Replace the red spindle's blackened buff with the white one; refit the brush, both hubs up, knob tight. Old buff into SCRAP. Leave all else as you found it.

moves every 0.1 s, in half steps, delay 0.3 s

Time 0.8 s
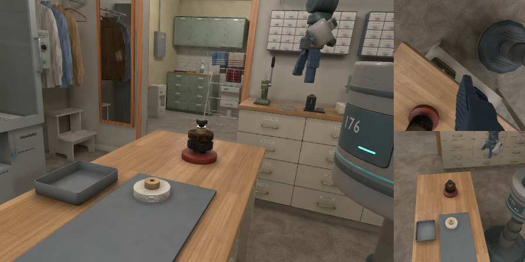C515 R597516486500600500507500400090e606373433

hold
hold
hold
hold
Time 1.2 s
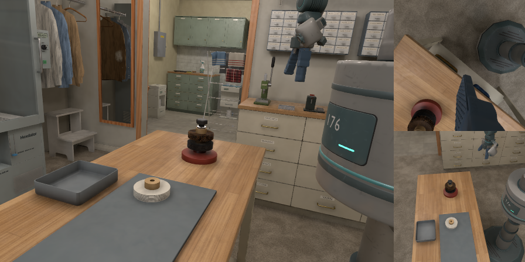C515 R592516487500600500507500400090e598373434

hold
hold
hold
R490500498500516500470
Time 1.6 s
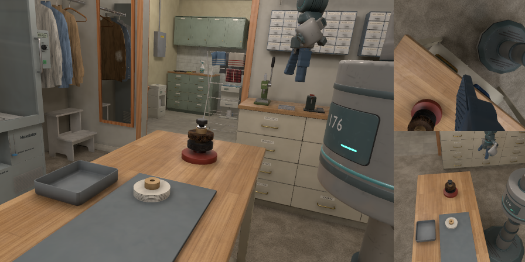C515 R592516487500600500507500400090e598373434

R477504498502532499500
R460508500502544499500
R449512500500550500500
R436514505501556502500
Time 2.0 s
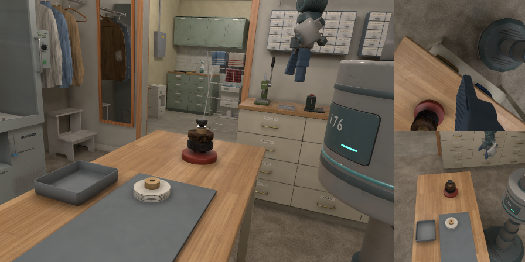C515 R590517487500600500500500400090e597373434

R427518506501560502500
R423520506501568502500
R419520508501574502500
R420520510501582502500
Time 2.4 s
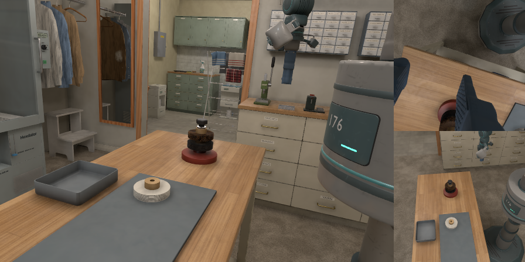C515 R579520488500600500464500407060e591375436

R421520512501586502500
R425520514503592501500
R428520517503596501500
R429520519501600502500
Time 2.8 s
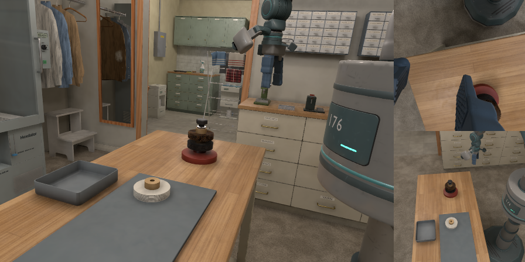C515 R563524490501600500421500438060e582380439

R432520520501602502500
R436522520503604501500
R440522518503606501500
R443522516503606501500
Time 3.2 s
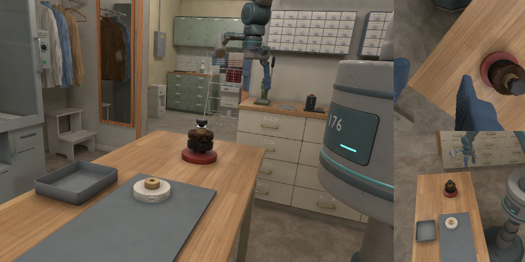C515 R547529494501600499400501502060e572387442

R445522515503604501500
R448522512503600501500
R449524509503598501500
R450524507501594502500
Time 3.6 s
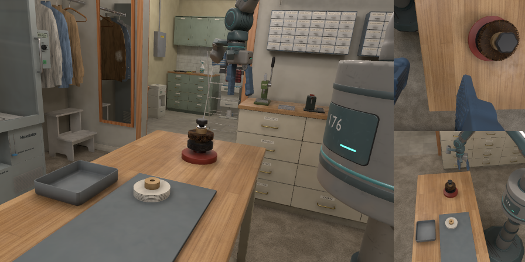C515 R535534499501600499428501569060e564395445

R451524504501588502500
R452526501503582501500
R455528499503576501500
R462526496501570502500
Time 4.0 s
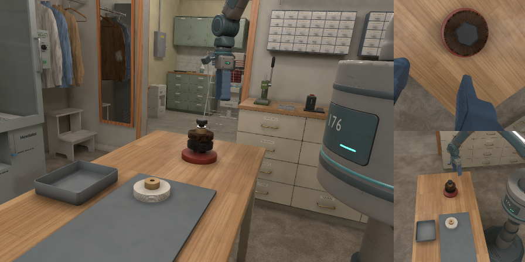C515 R524540501500600499488501599060e558403447

R471522496501564502500
R484518494500556500500
R493514495500546500500
R502508495500528500500
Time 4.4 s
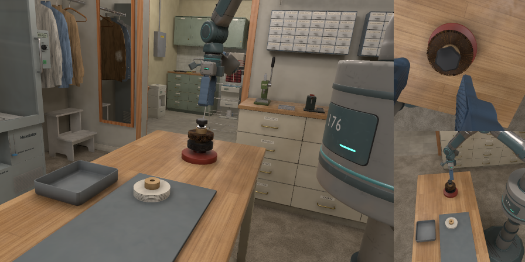C515 R515546501500600499539500592060e552410448

hold
hold
hold
hold
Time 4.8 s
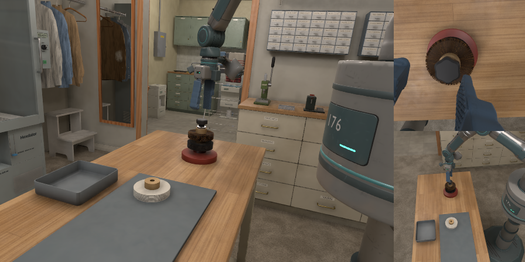C515 R513549501500600499563500578060e550413448

hold
R503496496
R505494496
hold
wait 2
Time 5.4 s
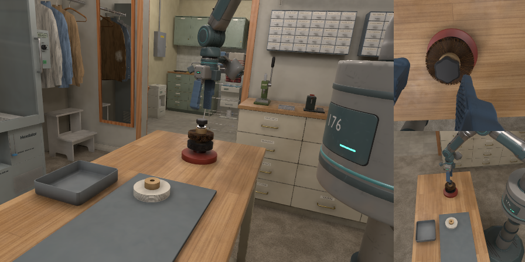C515 R513549500500600499563500578060e550413448

R504512500501500502500
R506530504501502502500
R507548505
R504554505
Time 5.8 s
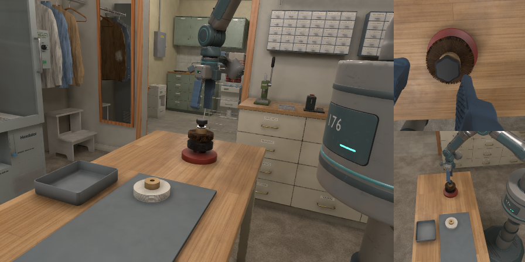C515 R513548500500600500563500578060e550413448

R503546501
R500534496
R497522493
R496518491502498499500
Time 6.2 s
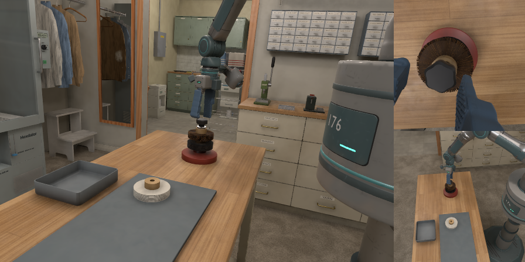C515 R514559502500600499563501577060e549420451

R497508493
hold
hold
R502498495500500500470
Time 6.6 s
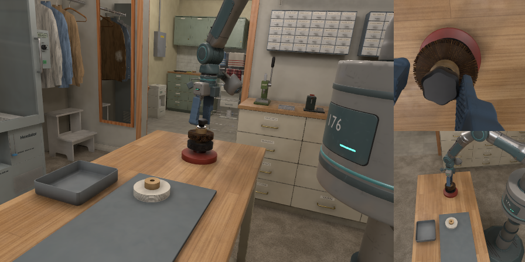C515 R513564501500600500563500578060e548424452

hold
hold
hold
hold
hold
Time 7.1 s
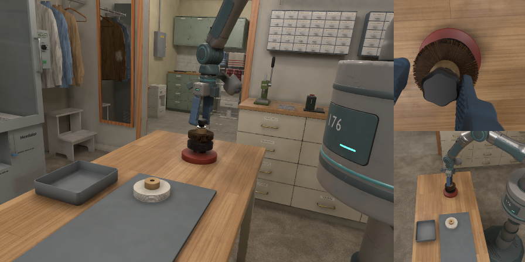C515 R513564501500600500563500578056e548425451

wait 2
R499500498498488501500
R497500499498474501500
R494500501498456501500
R489500501498436501500
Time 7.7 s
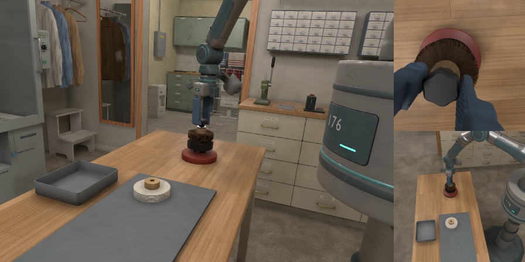C515 R513564501500600501563499578040e547424451

R485498501498412501500
R481498498498392501500
R479496494498382501500
R481496489498378501500
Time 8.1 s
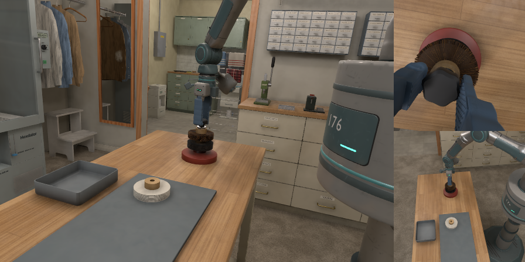C515 R512564501500600500538500592040e547426451

R484496486498378501500
R487496482498378501500
R490496478497378499500
R493496477497378499500
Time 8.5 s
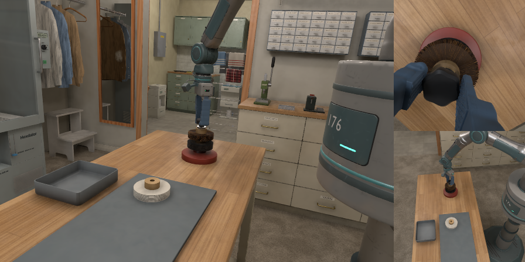C515 R508564501500600501461500592040e545427450

R499496476497380499500
R503496474496380497500
R508496476496380497500
R511494477498380496500
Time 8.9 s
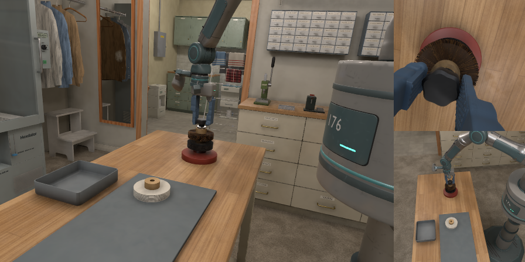C515 R505564498500600501405499530040e543426449

R515494481498380496500
R519494484499380498500
R521494488501378497500
R523494493501378497500
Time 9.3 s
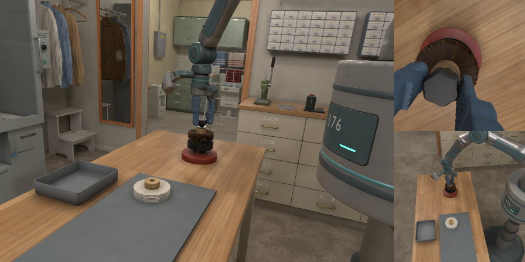C515 R506563494499600500414499449040e543424448

R523494498501380497500
R523494502501380497500
R521494507501380497500
R519494511502380499500
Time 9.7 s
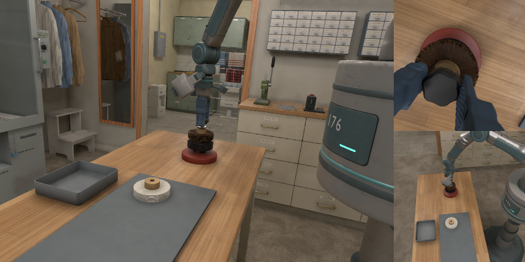C515 R509563492499600499483499401040e544421448

R516492514502380499500
R512492516502380499500
R509492518502380499500
R504492518502382499500
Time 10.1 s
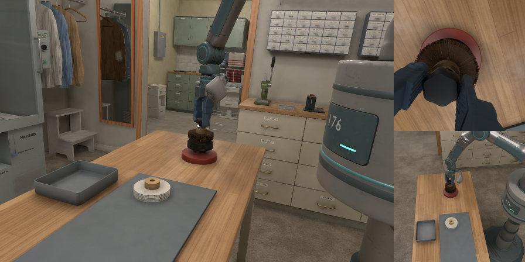C515 R513563493500600499563500422040e546421449

R500492518503394501500
R498492514503412501500
R499492507503448501500
R501492502503480501500
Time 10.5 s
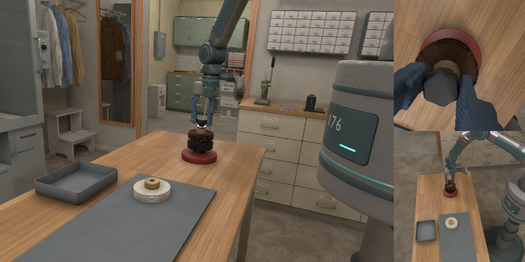C515 R515563497500600499600500495040e548422450

hold
R501492497
R504496498500500500500
hold
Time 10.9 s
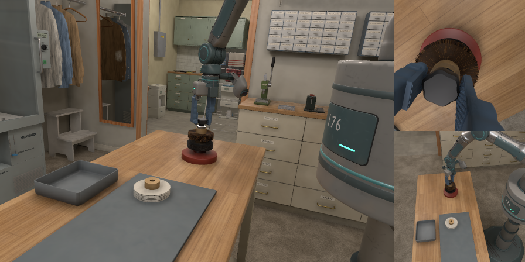C515 R515563499500600500593500536040e548423451

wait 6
R502496499500500500511
hold
hold
hold
R503498496
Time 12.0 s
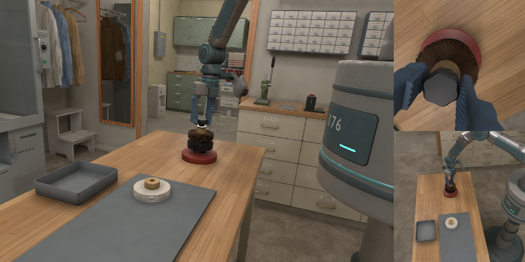C515 R515563499500600500593500536042e548423451

R505498493500520500500
R511498486500554500500
R510498480503586501500
R506498475502608499500
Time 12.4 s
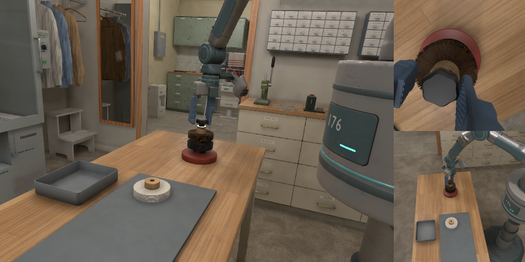C515 R515563499500600500594500535052e548423451

R498498472500618500500
R492496475498622501500
R487496477501622502500
R484496481501622502500
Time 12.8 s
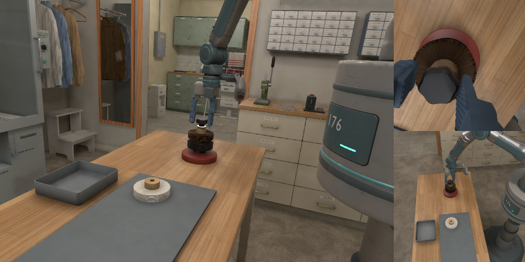C515 R516563495501600501596500473052e548421450

R481498485500620500500
R478496491498622501500
R476496496501622502500
R477496502501622502500
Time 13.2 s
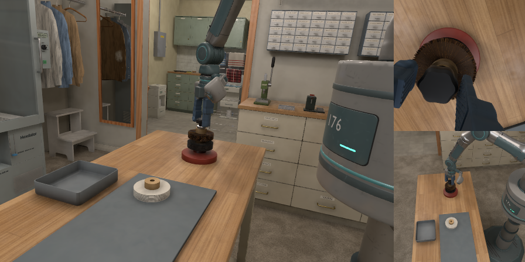C515 R513563491501600501543500410052e546420448

R480498505501620502500
R481498511501622502500
R484498517501622502500
R487496520501622502500
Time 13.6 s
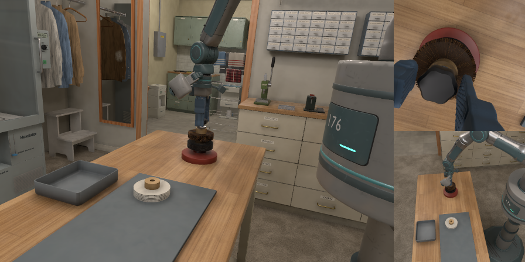C515 R508563491501600500459500409052e543422447

R495496522501620502500
R500496522502620499500
R504496522502622499500
R507496523503622501500
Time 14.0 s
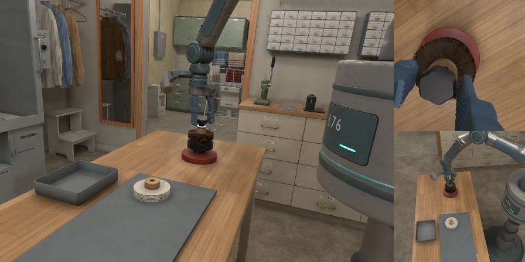C515 R504563495500600499404500471052e542425447

R514498520501622502500
R519498517501620502500
R524498513502620499500
R526496507502622499500
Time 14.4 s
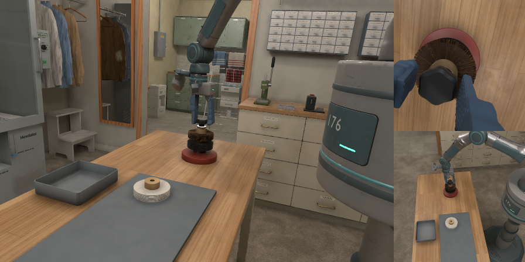C515 R505563500500600499416500554052e544427449

R526496503502622499500
R528496498500622500500
R526496494500612500500
R521496492500598500500
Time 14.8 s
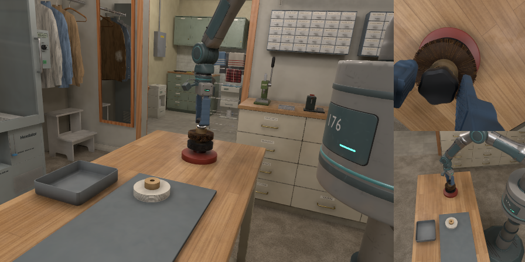C515 R509563502499600500486500599052e546427451

R513498489500566500500
R504498489500532500478
R499498489
R499496494
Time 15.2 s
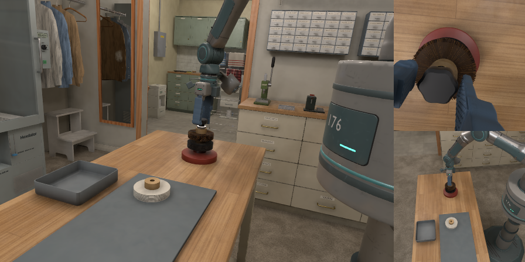C515 R513563502499600500557500582052e548425452

hold
hold
R497496499500478500500
R495496503500446500500
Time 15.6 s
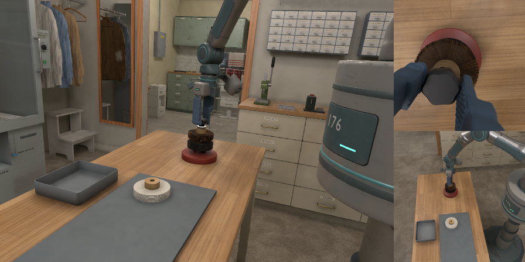C515 R513563501499600500563500577040e548424451

R488496503500414500500
R483496502500392500500
R481496498500382500500
R481496494500380500500
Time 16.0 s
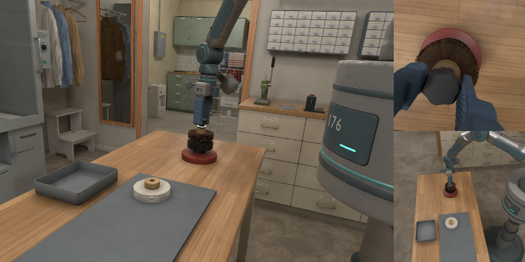C515 R512563501499600500543500590040e548425451

R482494491500380500500
R484494486500378500500
R487494482500378500500
R490494480498378501500
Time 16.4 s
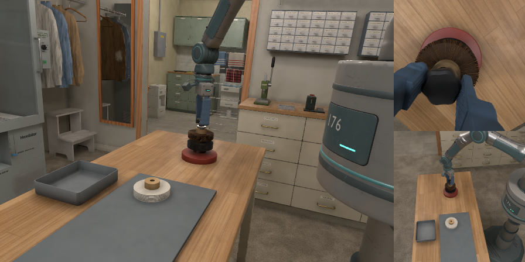C515 R508563501500600500462500593040e546426451

R496494478497378499500
R499494476497378499500
R504494476499380498500
R507494479499380498500
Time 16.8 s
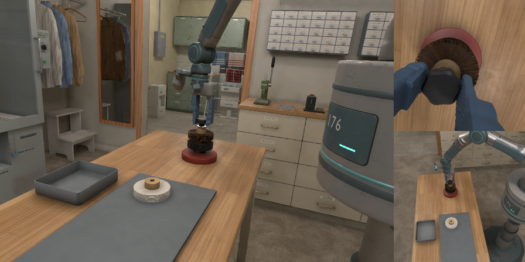C515 R505563498500600500405500531040e544426449

R512494479499378498500
R515494481499378498500
R520494486499378498500
R522492490499378498500
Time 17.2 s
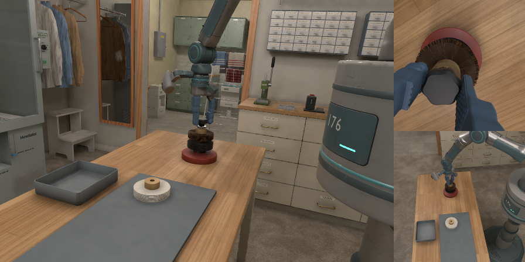C515 R506563494499600500414500449040e543424448

R522492494501378497500
R523492498501380497500
R521492503501378497500
R521492507501378497500
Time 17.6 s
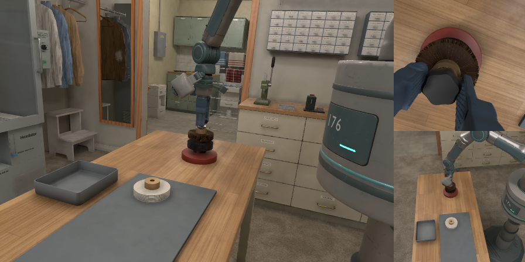C515 R509563492499600500483500401040e544421447

R519492511501378497500
R516492514504378498500
R511492517504378498500
R507492519502378499500
